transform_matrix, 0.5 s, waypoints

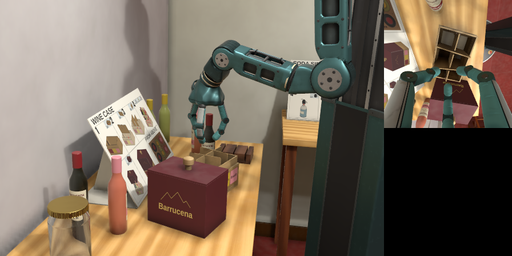R 231 -232 173, 0 -1 -100, -29 96 -1, 39, tips 0 -27 153, 25 14 153, -24 14 153. Base. Camera 760 811 537, -41 -87 -28, -91 42 2
matrix: -0.956 -0.292 0.003 0.231 -0.292 0.956 -0.009 -0.232 0.000 -0.010 -1.000 0.173; gripper: 0.039; thumb: 0.000 -0.027 0.153; index: 0.025 0.014 0.153; middle: -0.024 0.014 0.153
base: 0.000 0.000 0.000

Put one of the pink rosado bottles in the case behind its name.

matrix: -0.675 -0.737 0.005 0.409 -0.737 0.675 -0.003 -0.158 -0.001 -0.006 -1.000 0.207; gripper: 0.035; thumb: 0.000 -0.026 0.152; index: 0.023 0.013 0.152; middle: -0.023 0.013 0.153
